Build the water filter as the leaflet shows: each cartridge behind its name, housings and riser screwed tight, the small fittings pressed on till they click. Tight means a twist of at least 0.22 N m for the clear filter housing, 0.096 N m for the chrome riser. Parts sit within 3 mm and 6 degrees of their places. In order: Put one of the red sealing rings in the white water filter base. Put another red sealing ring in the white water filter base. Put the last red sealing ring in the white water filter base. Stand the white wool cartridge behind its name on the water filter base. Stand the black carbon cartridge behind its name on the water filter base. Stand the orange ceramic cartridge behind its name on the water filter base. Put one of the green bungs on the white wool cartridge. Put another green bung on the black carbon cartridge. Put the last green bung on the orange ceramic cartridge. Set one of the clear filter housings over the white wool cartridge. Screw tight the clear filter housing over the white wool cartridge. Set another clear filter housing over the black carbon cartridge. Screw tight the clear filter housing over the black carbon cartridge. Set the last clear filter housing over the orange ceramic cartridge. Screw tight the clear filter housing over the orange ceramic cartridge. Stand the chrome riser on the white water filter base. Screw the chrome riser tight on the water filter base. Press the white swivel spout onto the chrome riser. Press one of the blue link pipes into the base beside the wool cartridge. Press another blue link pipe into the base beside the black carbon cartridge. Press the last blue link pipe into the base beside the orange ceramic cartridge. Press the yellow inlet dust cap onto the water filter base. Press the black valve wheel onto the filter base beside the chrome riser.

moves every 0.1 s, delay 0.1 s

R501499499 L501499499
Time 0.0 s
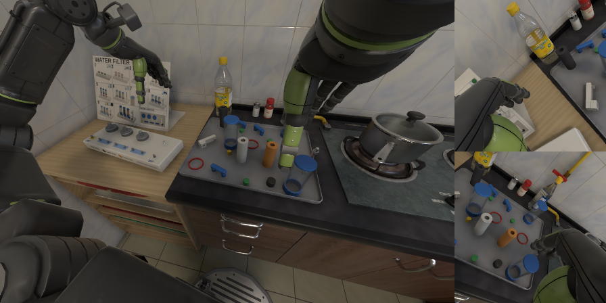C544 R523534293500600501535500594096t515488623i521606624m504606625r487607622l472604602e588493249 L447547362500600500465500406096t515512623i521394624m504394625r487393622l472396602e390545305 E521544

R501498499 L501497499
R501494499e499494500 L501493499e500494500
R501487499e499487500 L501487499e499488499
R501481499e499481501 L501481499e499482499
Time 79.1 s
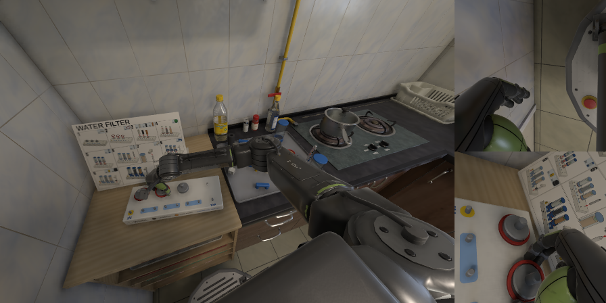C545 R432641334500600499412500547055t515512624i524582625m506582625r490540566l479539560e529582328 L439740204553561441570429489096t515512623i521394624m504394625r487393622l472396602e407622221 E475545

Rt500495500i500505500m501504500
Rm501505500
Ri500503500m500504500
hold
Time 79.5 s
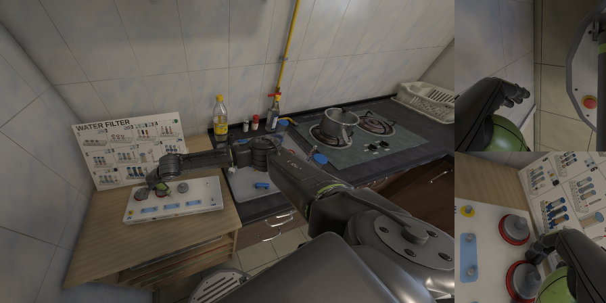C545 R432641334500600499412500547065t515507624i524586625m506587625r490540566l479539560e529582328 L439740204553561441570429489096t515512623i521394624m504394625r487393622l472396602e407622221 E475545

Rm499500500
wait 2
R501485500500501500500t500496500i500504500m500503500
R502470500500503500500
R505457502500507500500m500503500e502477508
R509452503500510500500
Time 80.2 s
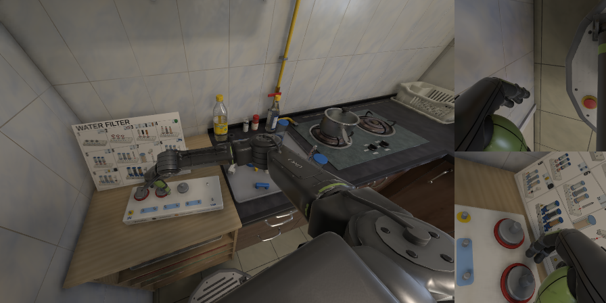C545 R433633334500600499413500550071t515504624i524590625m506589625r490540566l479539560e530577330 L439740204553561441570429489096t515512623i521394624m504394625r487393622l472396602e407622221 E475545

R514448506500513500500
R521449508500515500500
R530454512500517500500
R536461514500519500500
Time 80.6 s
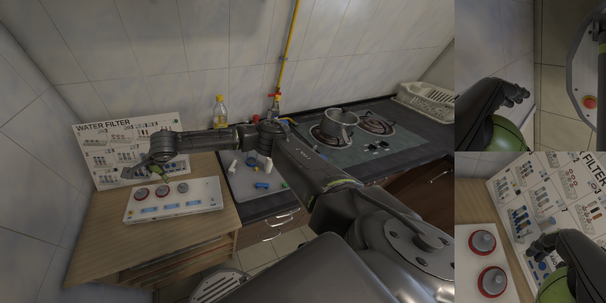C545 R440611337499600500425499566072t515503624i524590625m506590625r490540566l479539560e535567334 L439740204553561441570429489096t515512623i521394624m504394625r487393622l472396602e407622221 E475545

R543470517500519499500e528482506
R547477520500519499500e531486504
R550486521500519499500e534492502
R552492522500518499500e537495500
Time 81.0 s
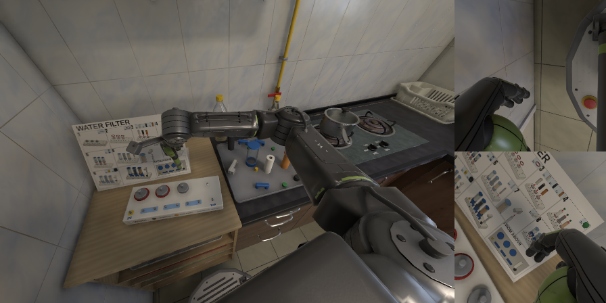C545 R458600345499600501446499584072t515503624i524590625m506590625r490540566l479539560e548562335 L439741204553561441570429489096t515512623i521394624m504394625r487393622l472396602e407622221 E475545

R553497522500517499500e538498498
R553498522500517499500e539498496
R552499521500517499500e537498494
R551499521500517500500
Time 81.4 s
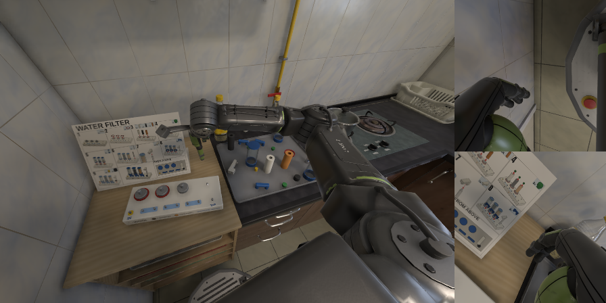C545 R480598354500600501470499595072t515503624i524590625m506590625r490540566l479539560e565560334 L439740204553561441570429489096t515512623i521394624m504394625r487393622l472396602e406621221 E475545

R551500521500517500500
R552500522500517499500
R552499522500517499500
R552499521501517499500e529495487
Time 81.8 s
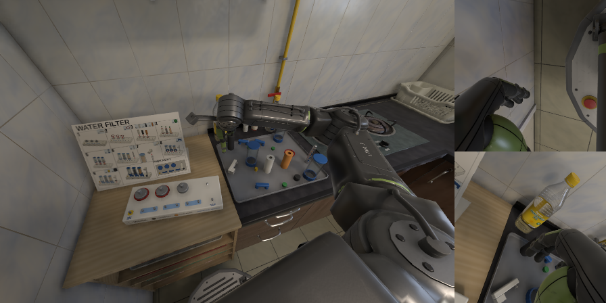C545 R502598364501600500495500600072t515503624i524590625m506590625r490540566l479539560e580561328 L438740204553561441570429489096t515512623i521394624m504394625r487393622l472396602e406621221 E475545

R551499521501518499500
R551499521500518499500
R551499521500517499500
R552499521500517499500
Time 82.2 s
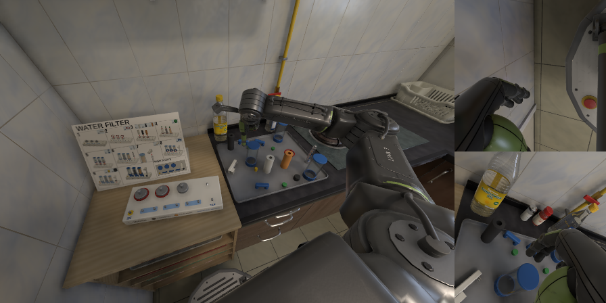C545 R524599373501600500521499598072t515503624i524590625m506590625r490540566l479539560e591560322 L438740204553561441570429489096t515512623i521394624m504394625r487393622l472396602e406622221 E475545

R551499521500517499500
R551500521500518499500
R551500521501518499500e512496491
R551502520501518499500e510496492
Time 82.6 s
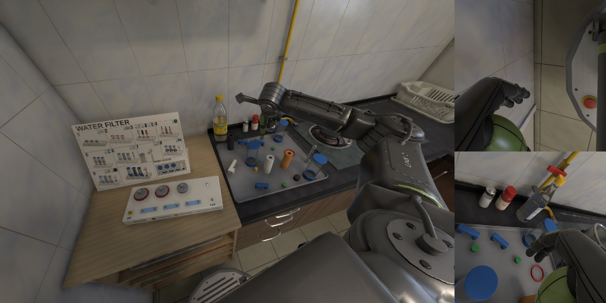C545 R547599382502600500546499589072t515503624i524590625m506590625r490540566l479539560e598559317 L438740204553561441570429489096t515512623i521394624m504394625r487393622l472396602e406622221 E475545

R550506520501518499500e507500494
R548511519501518499500e504501497
R545517518501519499500
R542522517500519499500
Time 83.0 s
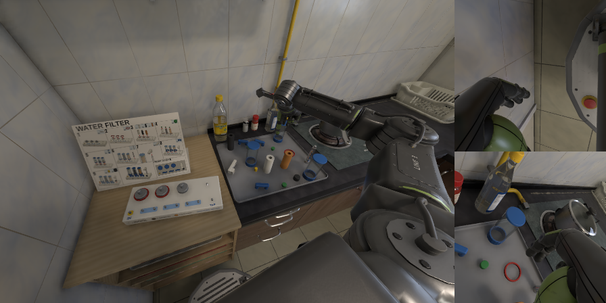C545 R568603391503600499568499573072t515503624i524590625m506590625r490540566l479539560e600559316 L438740205553561441570429489096t515512623i521394624m504394625r487393622l472396602e406621221 E475545

R538530515500519499500
R533536513501519499500
R526543510501517499500
R520548507501516499500
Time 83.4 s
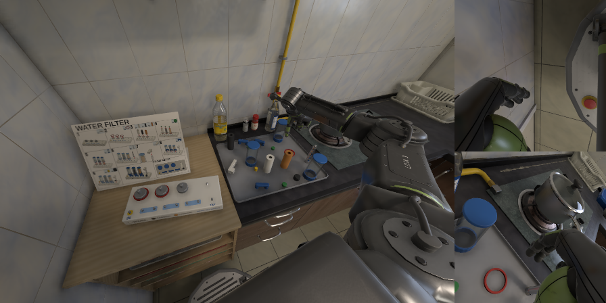C545 R582615397503600498584499554072t515503624i524590625m506590625r490540566l479539560e597562318 L438740205553561441570430489096t515512623i521394624m504394625r487393622l472396602e405621221 E475545

R514549504501514499500
R508548502501512499500
R504541500500508499500
R501531499500506499500e482512506
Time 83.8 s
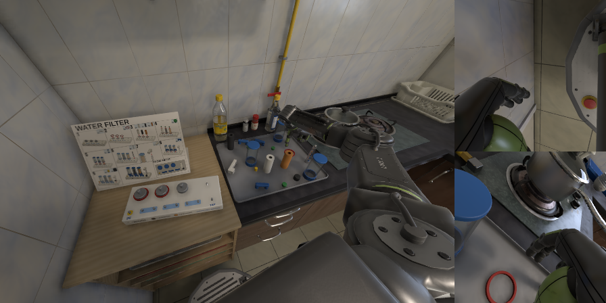C545 R590639400503600497594498533072t515503624i524590625m506590625r490540566l479539560e587573322 L438740204553561441570430489096t515512623i521394624m504394625r487393622l472396602e405621221 E475545

R500516499
hold
hold
hold
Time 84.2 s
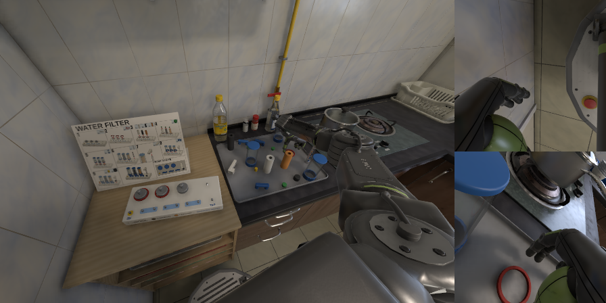C545 R590646400503600497596498530072t515503624i524590625m506590625r490540566l479539560e584575323 L438740204553561441570429489096t515512623i521394624m504394625r487393622l472396602e406622221 E475545

hold
hold
R498497499
hold
hold
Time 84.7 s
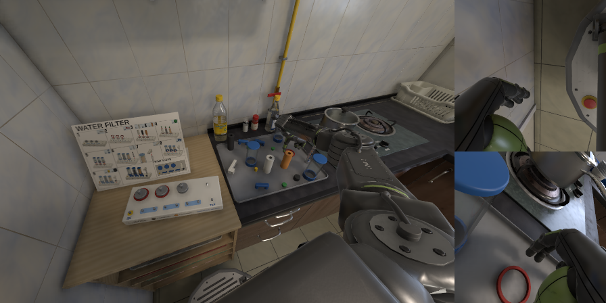C545 R590645400503600497595498530072t515503624i524590625m506590625r490540566l479539560e584575323 L438740204553561441570429489096t515512623i521394624m504394625r487393622l472396602e406622221 E475545

hold
R499500498
R499502498
R499504498
R499504498501500500500
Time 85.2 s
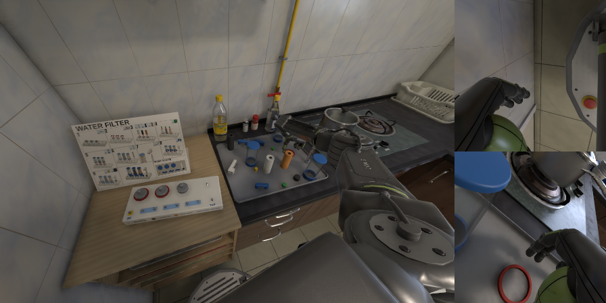C545 R589646400503600497595498530072t515503624i524590625m506590625r490540566l479539560e584575323 L438740204553561441570430489096t515512623i521394624m504394625r487393622l472396602e406622221 E475545

R499504499
R499504499
R499504499
R499504499
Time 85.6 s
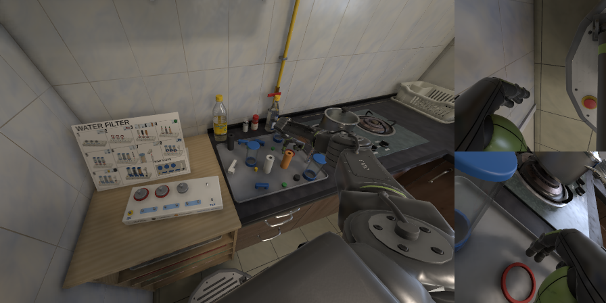C545 R589649400503600498595498530072t515503624i524590625m506590625r490540566l479539560e583576323 L438740204553561441570430489096t515512623i521394624m504394625r487393622l472396602e406622221 E475545

R500504499
R500504498
R500504498
R499504499
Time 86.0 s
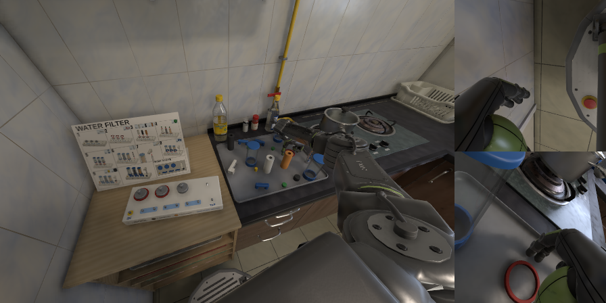C545 R589651400503600498596498530072t515503624i524590625m506590625r490540566l479539560e582578324 L438740204553561441570430489096t515512623i521394624m504394625r487393622l472396602e406622221 E475545

R499498499
hold
Rt501500500
hold
